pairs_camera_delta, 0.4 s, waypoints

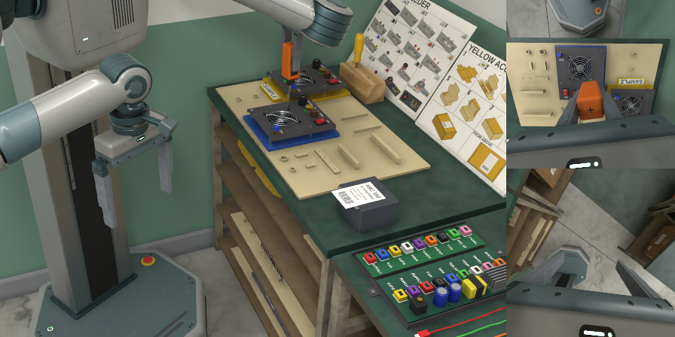R -214 64 1185, -1 82 57, -64 43 -63, 128. L 115 -317 1905, -1 82 57, -51 -49 70, 42. Base. Camera 1027, 1 -82 -57

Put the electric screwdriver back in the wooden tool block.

R: position x=+0 y=+0 z=+0 rotation rx=+0.0 ry=+0.0 rz=+0.0 | L: position x=-1 y=-6 z=-3 grip=-10
